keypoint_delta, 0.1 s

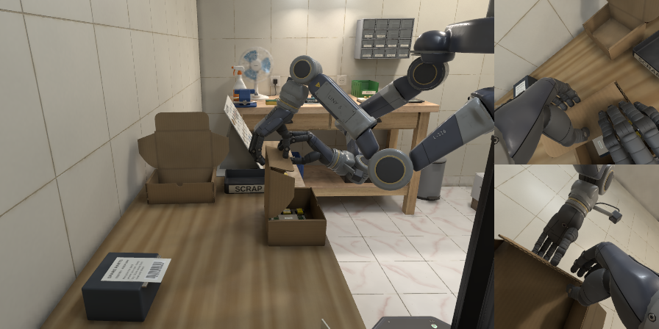R 102 288 943, -97 24 -5, -24 -97 0, 21, tips 15 28 124, 21 65 125, 4 65 125, -13 65 122, -27 67 109. L 67 281 894, 18 98 5, 98 -18 1, 48, tips 14 -15 124, 21 -78 126, 4 -78 125, -13 -78 121, -27 -80 109. Base. Camera 1289, 0 32 95, 100 1 0

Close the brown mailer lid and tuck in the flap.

R514485509526549511506547513i500500500m500500500r500500500l500500500 L499502499496500501504499501t502496500i500501499m500500500r500500500l500500500 B500500500
